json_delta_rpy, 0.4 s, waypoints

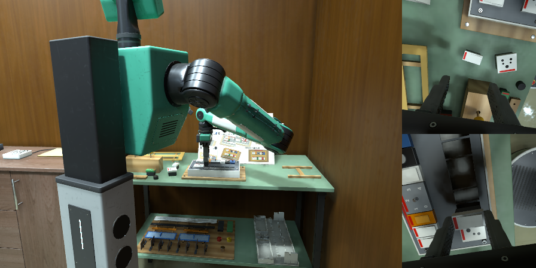R 490 -44 94, 0 0 -100, -94 -34 0, 44. L 524 163 158, 0 0 -100, -94 -34 0, 56. Base. Camera -627 -611 459, 87 46 -20, 47 -88 -2

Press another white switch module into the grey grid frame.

{"right": {"position": {"x": 0.2, "y": -0.2, "z": -21.5}, "grip": 0.25}, "left": {"position": {"x": 0.0, "y": -0.5, "z": 0.1}, "rotation": {"roll": 0.2, "pitch": -0.1, "yaw": 0.0}}}
